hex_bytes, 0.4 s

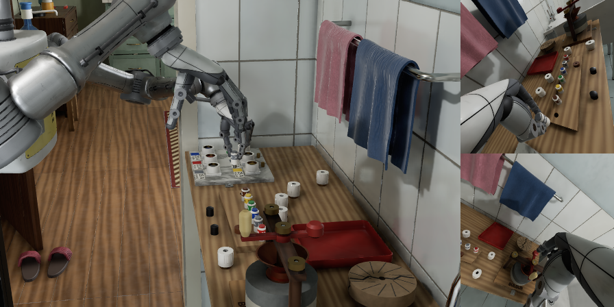R -46 324 1034, 0 100 0, 100 0 -4, 104, tips 9 -10 133, 25 112 135, 7 113 135, -11 113 131. L 15 587 1573, 1 100 0, -80 1 60, 8, tips 15 -32 134, 17 -63 135, 7 -48 69, -11 -45 61. Base. Camera 1492, 0 35 94, 100 0 0

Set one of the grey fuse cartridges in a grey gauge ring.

8077FD7FD800800800000800800800800800800800800800800800800622C21808800800800FFF80D7F47F47FC7F780A8007FF7F48007ED7FE800800800
